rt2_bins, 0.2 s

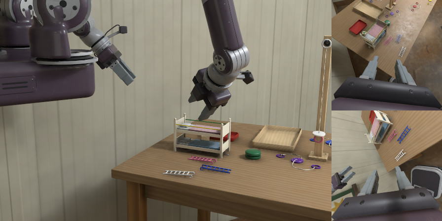R 442 -127 242, 16 73 -66, 9 -68 -73, 48. L 400 201 281, 55 -33 -77, -56 -83 -5, 48. Base. Camera -201 -996 480, 51 83 -22, 85 -53 0

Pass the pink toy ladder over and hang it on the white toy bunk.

0 128 128 128 128 128 128 125 128 128 128 128 128 128 126 135 125 148
